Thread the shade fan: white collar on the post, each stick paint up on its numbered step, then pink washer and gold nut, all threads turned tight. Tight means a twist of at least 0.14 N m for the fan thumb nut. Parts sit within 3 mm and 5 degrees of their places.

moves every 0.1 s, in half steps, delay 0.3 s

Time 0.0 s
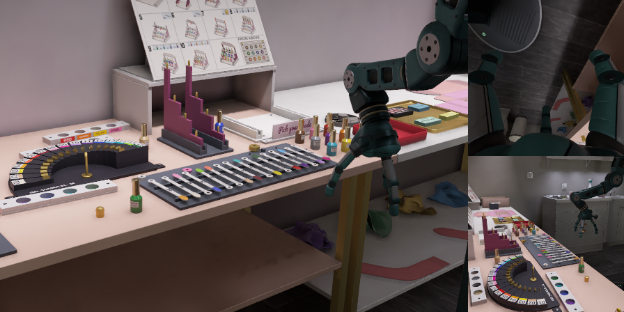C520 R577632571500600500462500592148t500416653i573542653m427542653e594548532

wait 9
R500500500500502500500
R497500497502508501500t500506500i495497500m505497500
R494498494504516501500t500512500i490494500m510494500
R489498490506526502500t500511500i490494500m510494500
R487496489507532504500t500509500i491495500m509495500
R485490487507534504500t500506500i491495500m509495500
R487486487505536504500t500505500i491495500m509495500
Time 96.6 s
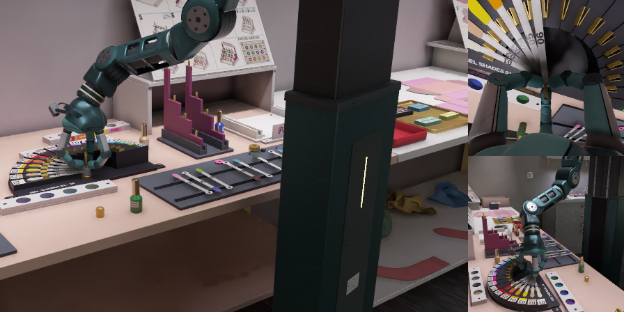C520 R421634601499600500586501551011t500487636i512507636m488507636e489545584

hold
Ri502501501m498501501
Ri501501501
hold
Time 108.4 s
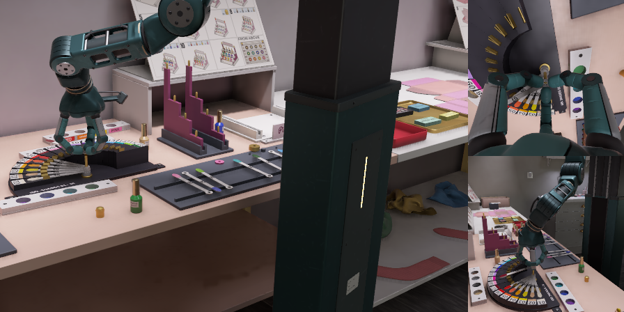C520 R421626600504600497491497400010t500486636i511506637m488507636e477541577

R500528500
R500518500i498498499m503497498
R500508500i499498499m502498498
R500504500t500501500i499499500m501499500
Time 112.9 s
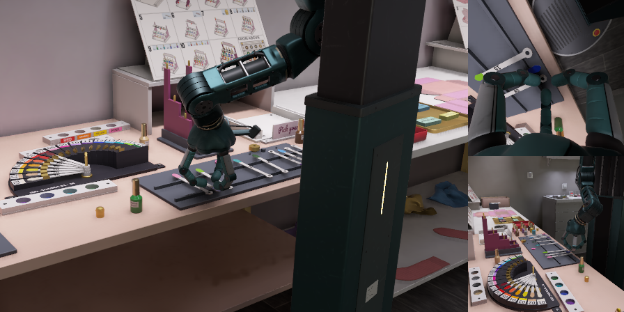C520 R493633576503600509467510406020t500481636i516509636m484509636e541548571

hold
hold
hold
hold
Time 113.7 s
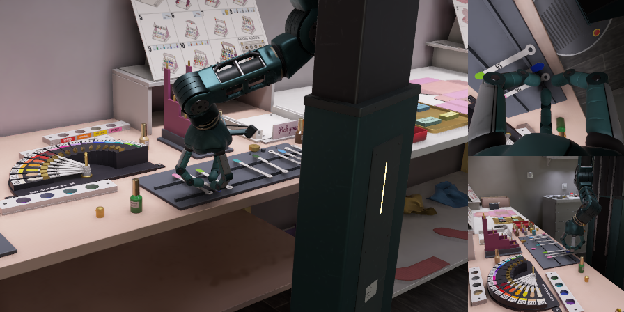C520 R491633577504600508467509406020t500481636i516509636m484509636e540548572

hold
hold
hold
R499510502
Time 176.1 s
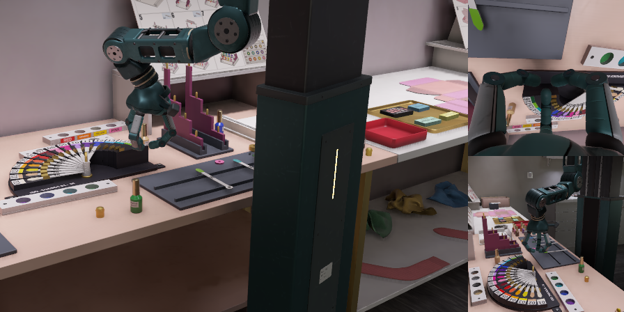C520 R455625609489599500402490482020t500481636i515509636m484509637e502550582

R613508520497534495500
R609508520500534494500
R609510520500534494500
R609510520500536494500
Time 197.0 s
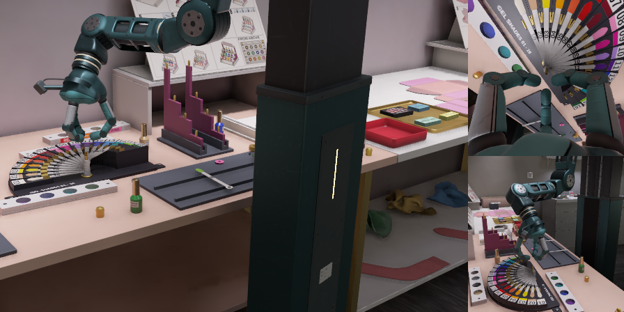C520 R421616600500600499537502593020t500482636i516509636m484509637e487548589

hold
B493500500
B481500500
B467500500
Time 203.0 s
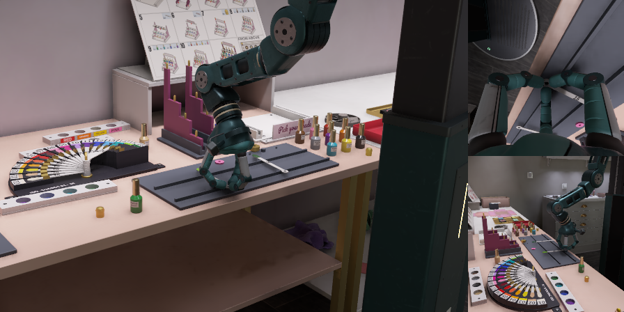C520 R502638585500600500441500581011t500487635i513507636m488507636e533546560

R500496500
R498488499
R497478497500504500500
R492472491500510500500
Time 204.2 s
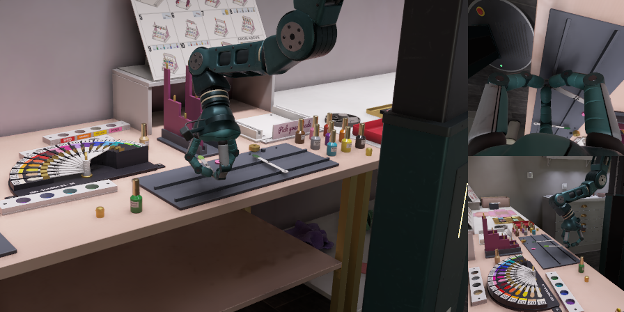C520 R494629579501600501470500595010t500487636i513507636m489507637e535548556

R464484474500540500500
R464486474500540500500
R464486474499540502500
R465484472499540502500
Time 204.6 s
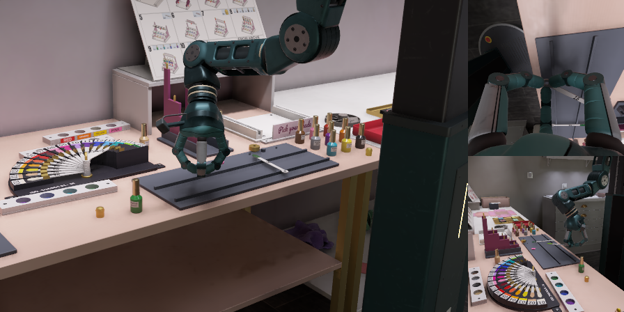C520 R486625573500600501498499600010t500487636i513507636m489507637e536548554

R464484474499540502500
R464484474500538500500
R466486474500538500500
R470488476499534502500
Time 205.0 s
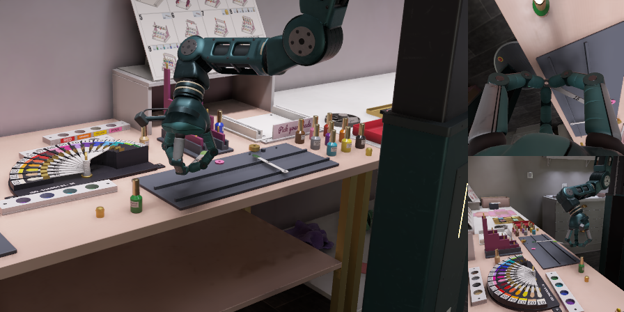C520 R479622568500600500527499596010t500487636i513507636m489507637e538549551

R478492483499524502500
R486494491499516502500
R493496496
hold
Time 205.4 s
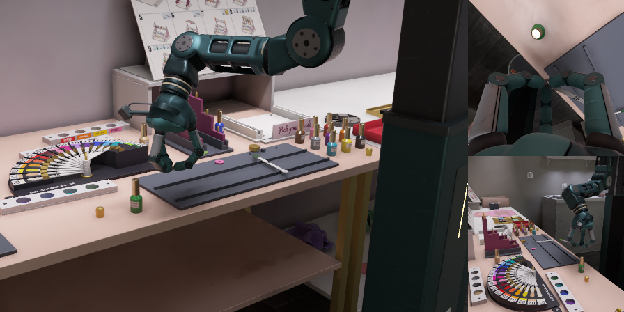C520 R472620563500600500551500586010t500487636i513507636m489507637e539549549

hold
hold
B503500500
B512500500
B525500500
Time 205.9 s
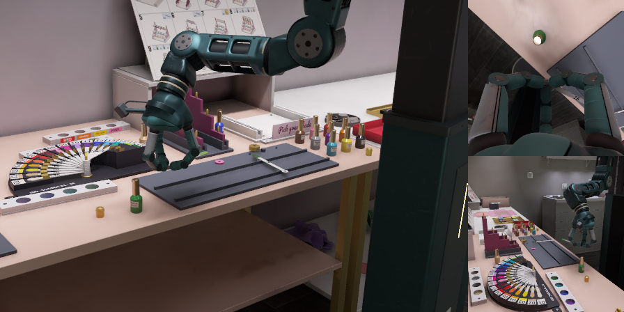C520 R471619562500600500555500584010t500487636i513507636m489507637e539549549

R496502505 B539500500
B550500500
B558500500
B563500500
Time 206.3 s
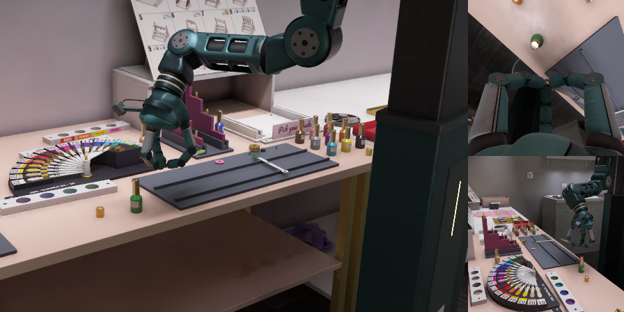C520 R466618565499600500555500584010t500487636i513507636m489507637e532549554

B565500500
B564500500
B560500500
B553500500
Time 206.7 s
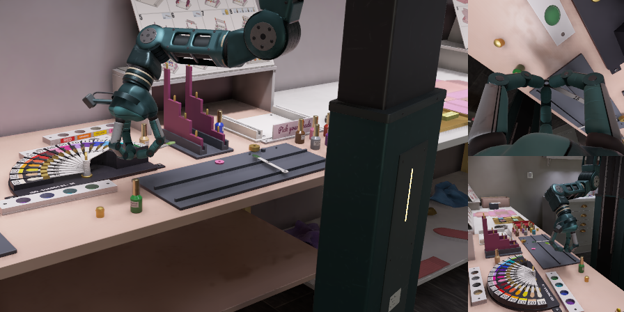C520 R449619579500600500555500584010t500487636i513507636m489507637e518549566

B542500500
B529500500
B516500500
hold
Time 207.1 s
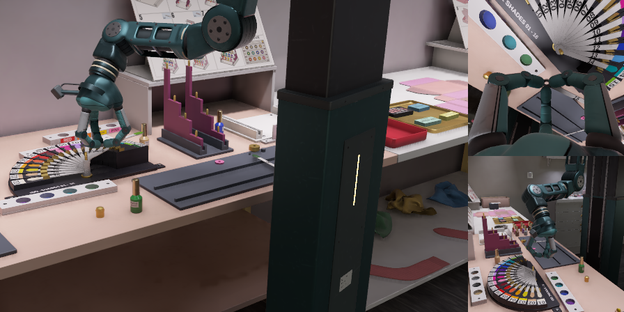C520 R429619595500600500555500584010t500487636i513507636m489507637e498549582

hold
hold
hold
hold
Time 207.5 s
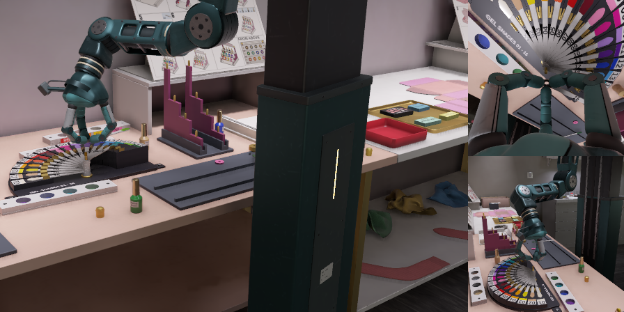C520 R423619600500600500555500584010t500487636i513507636m489507637e491549587

R493502508
R492500512
R493500508
R496500505
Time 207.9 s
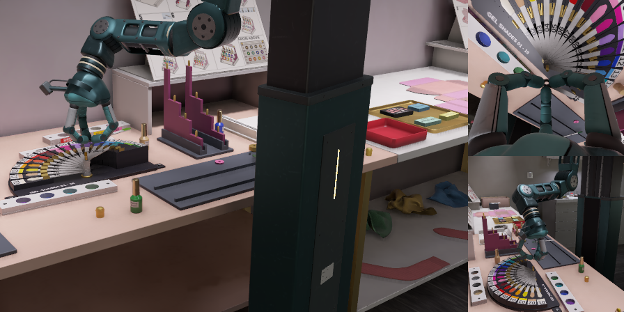C520 R423619600500600500555500584010t500487636i513507636m489507637e492549587

hold
hold
hold
hold
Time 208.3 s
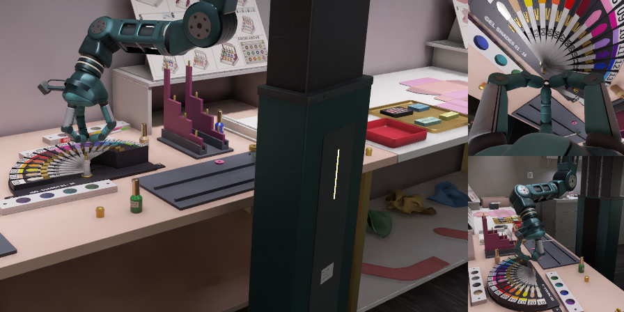C520 R422619602500600500555500584010t500487636i513507636m489507637e490549588

hold
hold
hold
R499510497
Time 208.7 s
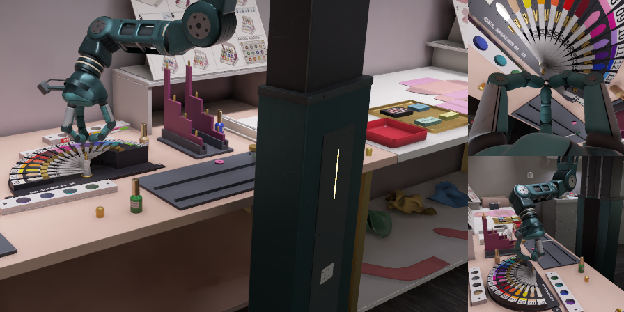C520 R422619602500600500555500584010t500487636i513507636m489507637e490549588

R498518493499498497500
R499522491499496497500
R496522492500496500500
R499520496
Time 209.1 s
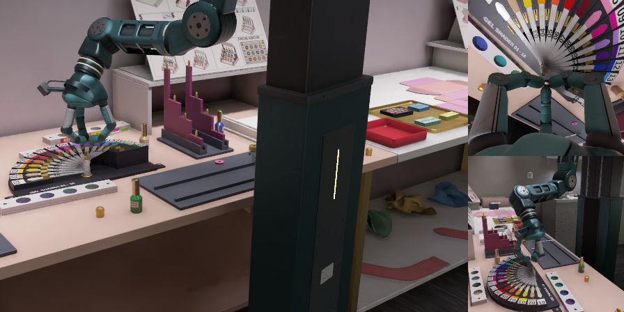C520 R422620602500600500555500584010t500487636i513507636m489507637e489549588

R501516498
R500516500
R500516500
R500516500
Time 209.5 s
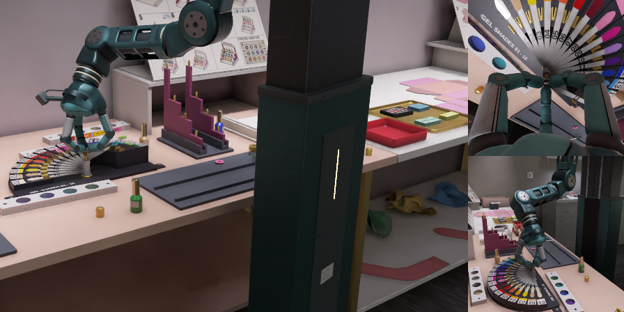C520 R421625600501600500553500585010t500487636i513507636m489507637e488548588

R500516500
R500512500
R500508500t500501500i496498498m504498498
Ri499499499m501499499
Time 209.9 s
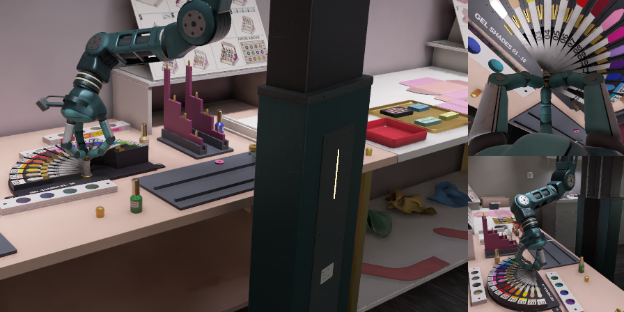C520 R421628600501600500553500585010t500487636i513507636m489507637e487548589

R500502500t500499500i501500500m499500500
Rt500498500i501501500m499501500
Rt500497500i502501500m498501500
Rt500496500i503502500m496502500
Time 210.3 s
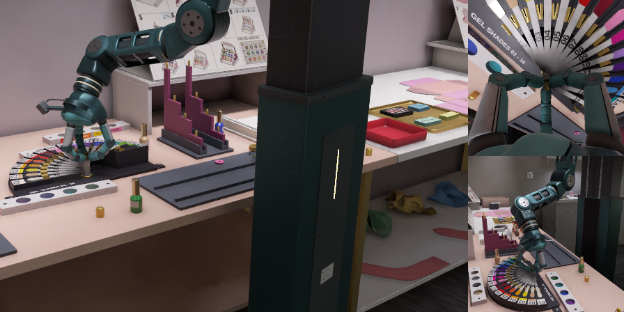C520 R421630600501600500553500585010t500487636i513507636m489507637e486548589

Rt500496500
hold
hold
hold
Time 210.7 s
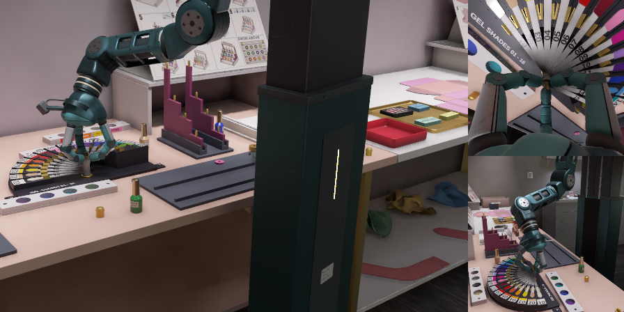C520 R421630600500600500553500585018t500483636i515509636m485508637e486548589

hold
R500482500
R504462501500498500500
R525454506500492500500
R553460511500486500500
R582478514502478501500
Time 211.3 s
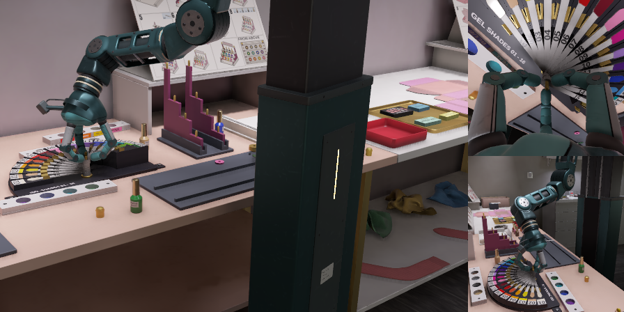C520 R421627600500600500553500585020t500482636i516509636m484509637e487548589

R598496515503472499500
R607512513503470499500
R606520511503468499500
R606526509503466499500
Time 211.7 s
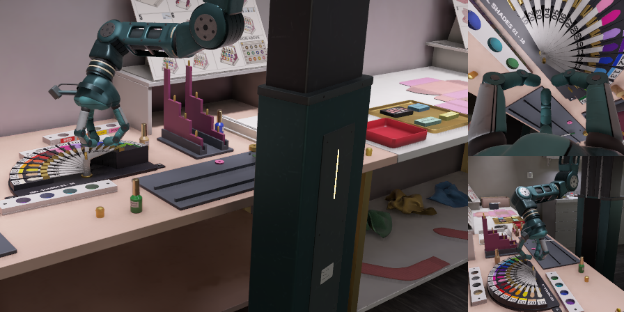C520 R431621602500600500545500589020t500482636i516509636m484509637e495549586

R604526510503466499500
R604524510503468499500
R606524511503468497500
R606524511503468497500
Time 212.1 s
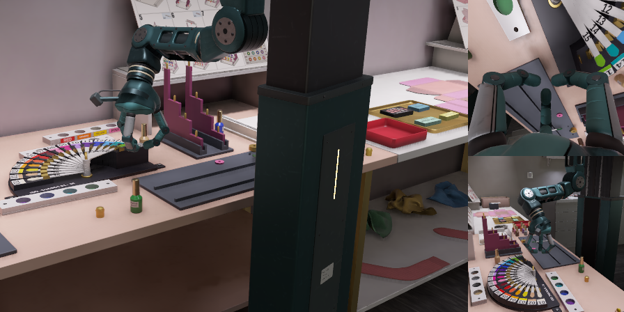C520 R453624605499600502523499597020t500482636i516509636m484509637e506550579

R606524511503466497500
R606522511503466497500
R607518513503466497500
R607512513501466496500
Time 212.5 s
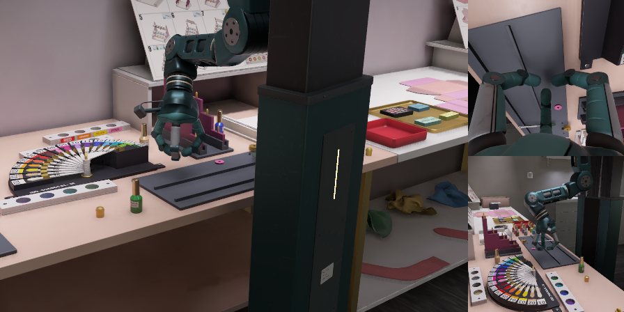C520 R478629607499600503497497600020t500482636i516509636m484509637e510549569

R608508516499466496500
R608504518499466496500
R609500520499466496500
R610500518499466496500
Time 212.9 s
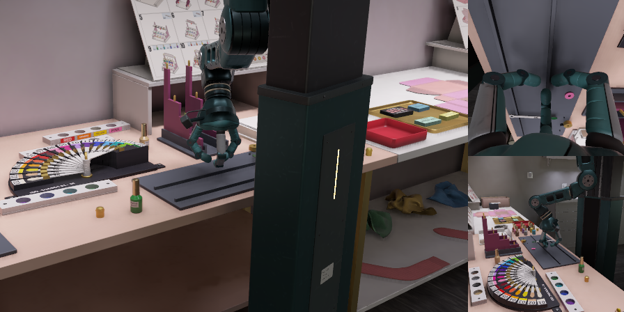C520 R497632609498600503476496597020t500482636i516509636m484509637e506548565

R608500518497468495500
R596498516497470495500
R581498516497474495500
R556500510499482496500
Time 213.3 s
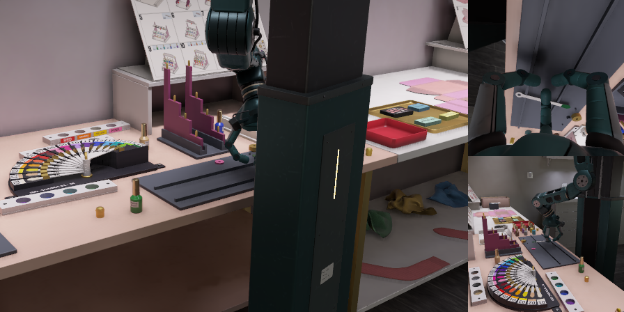C520 R519633612498600502454497589020t500482636i516509636m484509637e500549567

R535500507501488496500
hold
R505500504
R501500503
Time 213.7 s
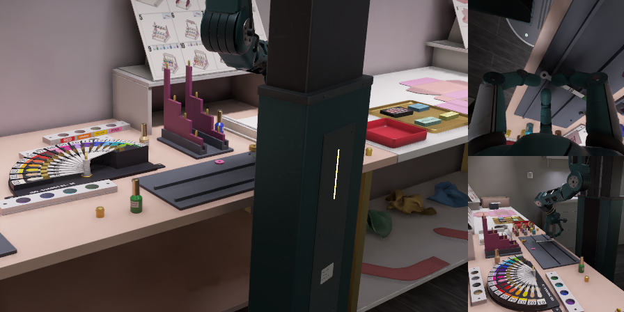C520 R536632614499600500439500579020t500482636i516509636m484509637e499549573

hold
hold
hold
hold
R495506496500506500500
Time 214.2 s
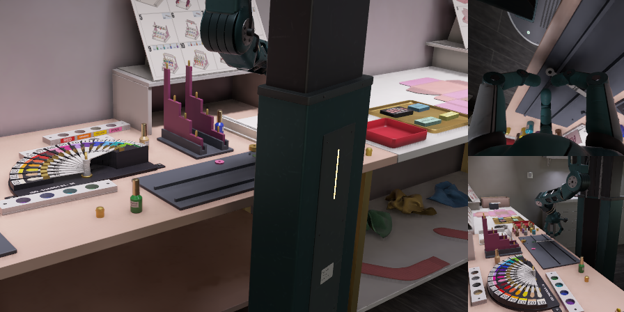C520 R538632615500600500437500578020t500482636i516509636m484509637e499549574

R489512494498512499500
R487516494497514501500
R489516494499512502500
R493516496500508500500
R496516499500504500500
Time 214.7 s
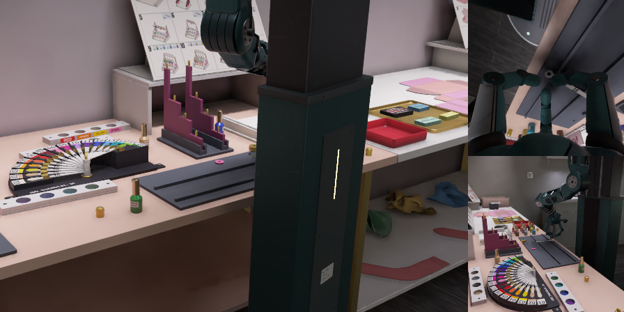C520 R537634614501600500441500580020t500482636i516509636m484509637e499549574

R500512500
R502506501
hold
R500500500
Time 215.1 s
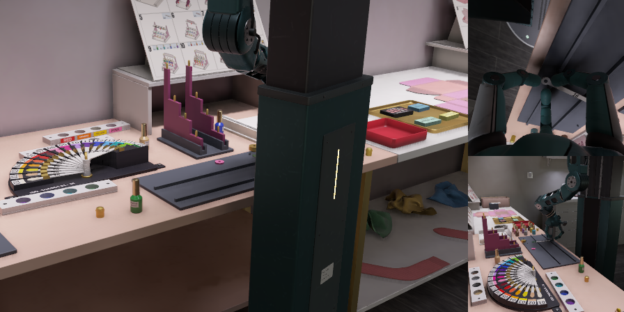C520 R535637613500600500446501584020t500482636i516509636m484509637e500550575

Rt500503500i498499500m503499500
Rt500505500i496498500m504497500
hold
R500502500t500504500i496498500m503498500
Rt500501500i498499499m502499499
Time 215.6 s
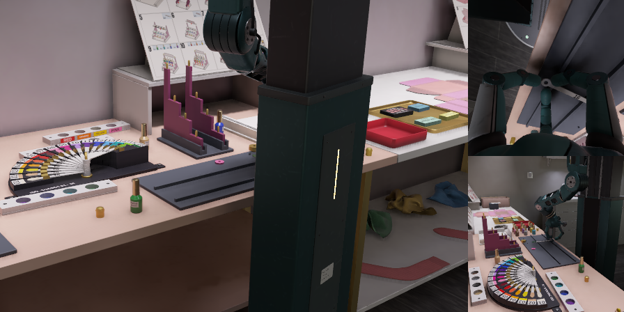C520 R535638613500600500446500584019t500482636i516509636m485509637e500550576

Rt500502498i496498497m505497496
R500500500m505497497
Rt500503498i495497497
hold
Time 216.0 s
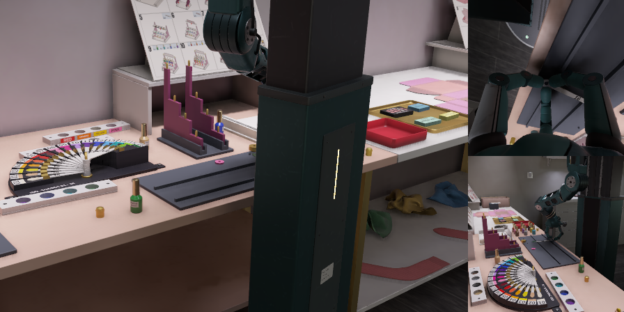C520 R535638613500600500446500584011t500487636i512507636m488507637e500550576

hold
R500496500
R498490499t500502499
R492480499500502500500
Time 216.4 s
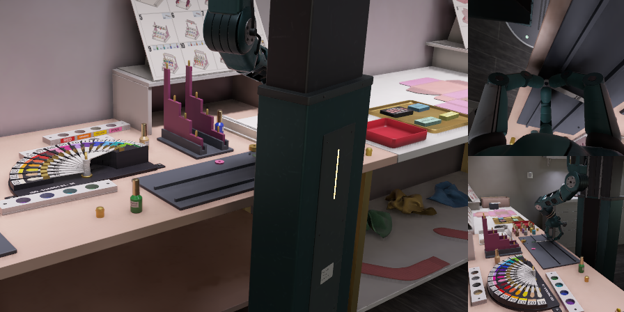C520 R535638613500600500446500584011t500487636i512507636m488507637e500550576

R480474496502506501500
R451478488502518501500
R421488485504528501500
R401494483506534502500
